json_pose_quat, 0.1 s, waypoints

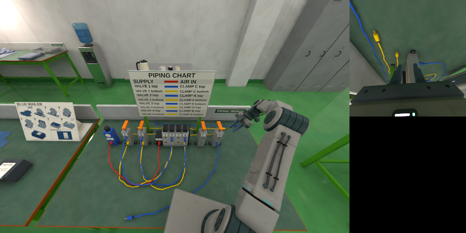R 642 -74 132, -24 51 -82, -91 -42 1, 29. Base. Camera 3 173 764, 70 20 -69, 27 -96 0
{"arm": {"position": [0.642, -0.074, 0.132], "rotation": [0.157, -0.806, 0.513, 0.251], "gripper": 0.029}, "base": [0.000, 0.000, 0.000]}

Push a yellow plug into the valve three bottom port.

{"arm": {"position": [0.666, -0.036, 0.077], "rotation": [0.189, -0.772, 0.548, 0.261]}}
